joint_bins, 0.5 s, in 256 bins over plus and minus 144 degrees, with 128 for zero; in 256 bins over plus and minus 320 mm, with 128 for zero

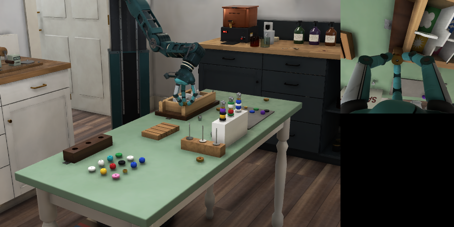R joints -28 38 57 -39 -96 -90, 548 195 81, -1 0 -100, -42 91 1, 24, tips 0 -21 152, 18 11 152, -16 9 151. Torso joints 761. Base. Camera 2440 -278 644, -93 20 -30, 21 98 -2

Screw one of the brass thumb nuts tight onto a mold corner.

132 117 146 149 151 73 42 128 128 128 127 128 128 129 128 128 128 128 128 128
